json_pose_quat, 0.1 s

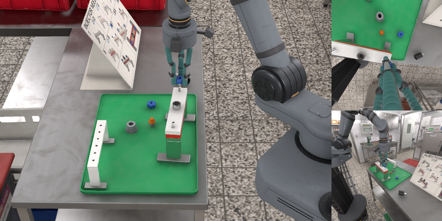R 574 -50 176, 1 0 -100, 100 3 1, 25. Camera -260 906 1090, 53 -56 -63, -74 -67 -3
{"arm": {"position": [0.574, -0.050, 0.176], "rotation": [0.005, 0.698, 0.716, 0.002], "gripper": 0.025}}

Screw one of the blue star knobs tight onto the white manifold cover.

{"arm": {"position": [0.574, -0.049, 0.168], "gripper": 0.015}}
